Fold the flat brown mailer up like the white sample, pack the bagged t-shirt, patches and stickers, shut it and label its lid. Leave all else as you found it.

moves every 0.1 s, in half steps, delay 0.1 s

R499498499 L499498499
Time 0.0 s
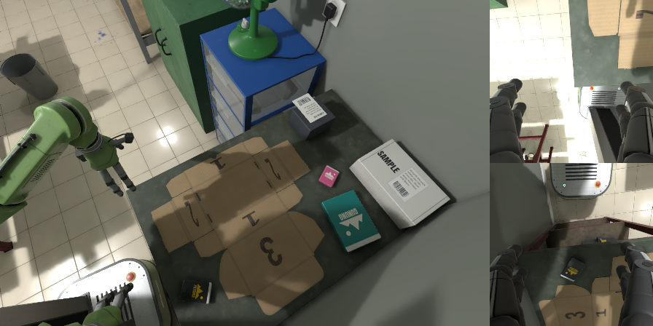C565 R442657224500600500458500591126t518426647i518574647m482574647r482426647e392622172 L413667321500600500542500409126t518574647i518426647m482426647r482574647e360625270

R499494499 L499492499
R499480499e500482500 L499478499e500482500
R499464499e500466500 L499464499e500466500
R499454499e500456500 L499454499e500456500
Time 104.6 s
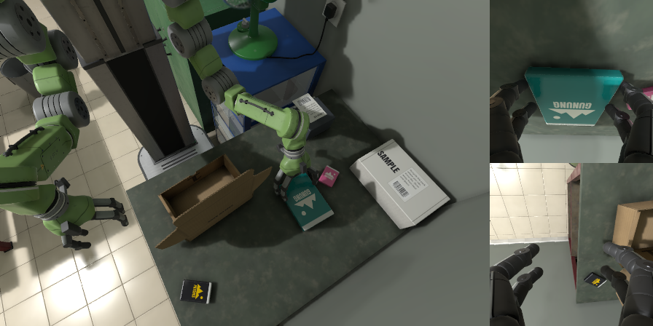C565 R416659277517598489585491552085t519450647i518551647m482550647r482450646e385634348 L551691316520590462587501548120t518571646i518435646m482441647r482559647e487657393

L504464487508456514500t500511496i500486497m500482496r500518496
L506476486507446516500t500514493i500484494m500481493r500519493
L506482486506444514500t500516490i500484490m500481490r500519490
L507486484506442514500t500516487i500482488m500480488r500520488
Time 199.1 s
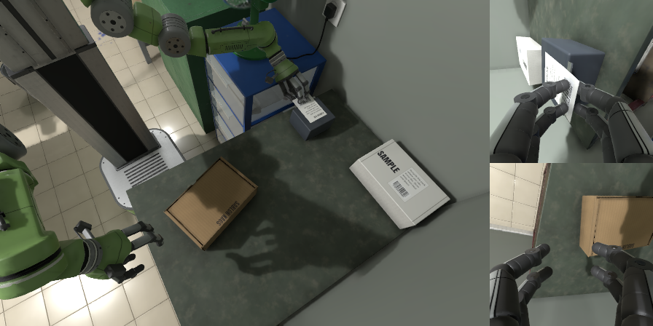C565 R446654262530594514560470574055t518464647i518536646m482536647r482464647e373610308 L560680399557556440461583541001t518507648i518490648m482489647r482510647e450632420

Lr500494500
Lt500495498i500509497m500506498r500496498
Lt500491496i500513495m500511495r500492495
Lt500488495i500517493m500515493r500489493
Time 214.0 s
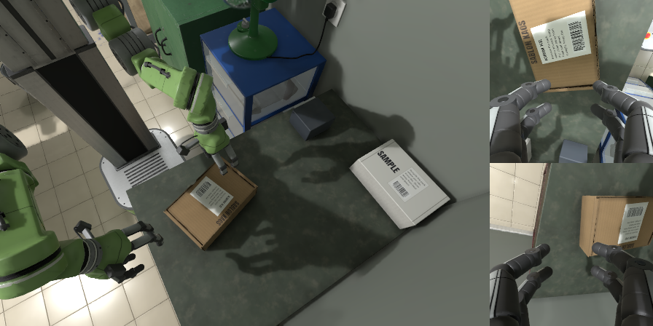C565 R446654262530594514560470574055t518464647i518536646m482536647r482464647e373611308 L490654326516598487444520580056t518536647i518464647m482464647r482536647e431618387

L518470550497518492500
L504490518500506497500
hold
L497500500
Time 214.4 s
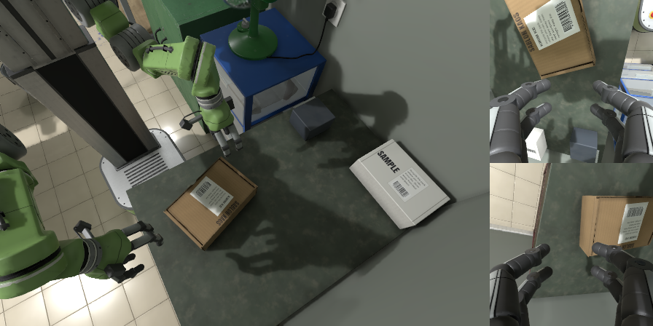C565 R445654262530594514560470574055t518464647i518536646m482536647r482464647e373610308 L493649334519597482455525586055t518536647i518464647m482464647r482536647e429620393

hold
hold
hold
hold
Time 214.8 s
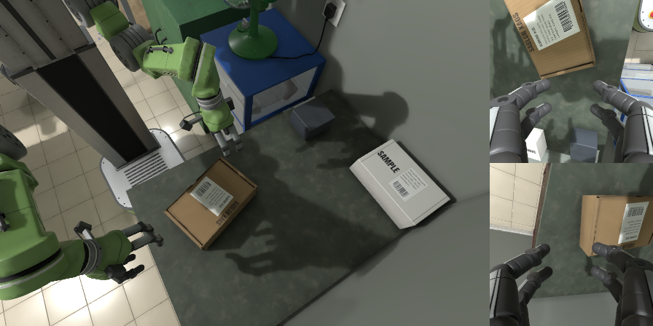C565 R446654262530594514560470574055t518464647i518536646m482536647r482464647e373610308 L493649334519597483455524586055t518536647i518464647m482464647r482536647e429620393

hold
hold
hold
hold
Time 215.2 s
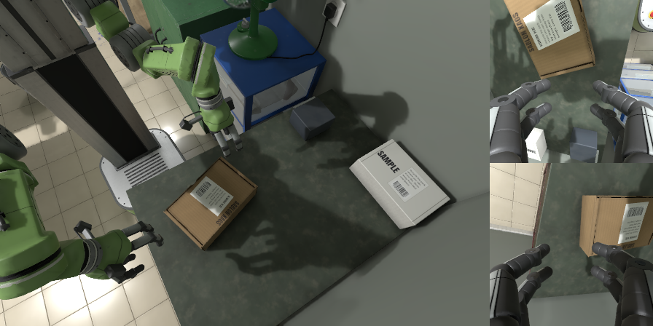C565 R446654262530594514560470574055t518464647i518536646m482536647r482464647e373610308 L493649334519597483455524586055t518536647i518464647m482464647r482536647e429620393

hold
hold
hold
hold
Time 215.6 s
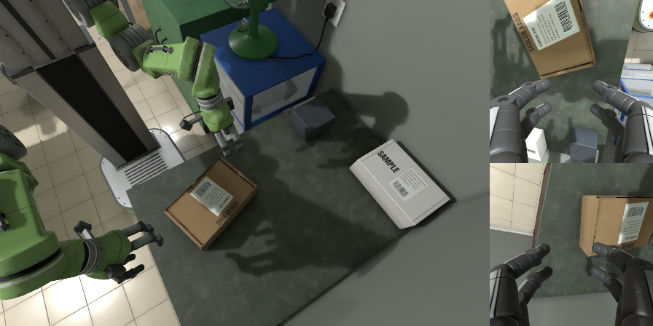C565 R446654262530594514560470574055t518464647i518536646m482536647r482464647e373610308 L493649334519597483455524586055t518536647i518464647m482464647r482536647e429620393

done
